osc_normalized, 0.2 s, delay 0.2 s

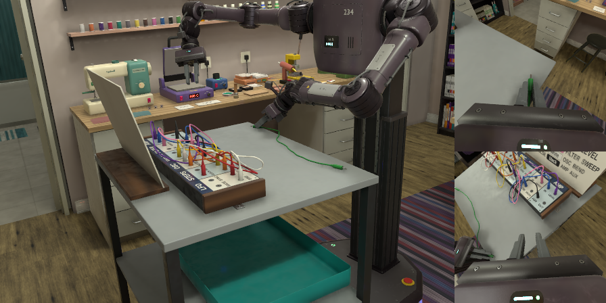R 452 -430 206, 32 46 -83, 70 -70 -12, 22. L 254 -290 17, 26 -70 -66, -94 -35 0, 9. Base. Camera 1323 942 491, -56 -76 -33, -79 61 -6

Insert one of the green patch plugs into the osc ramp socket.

[0.000, 0.000, 0.000, 0.000, 0.000, 0.000, 0.59, 0.004, 0.081, 0.178, -0.018, 0.110, 0.141, 1.00, 0.000, 0.000, 0.000]
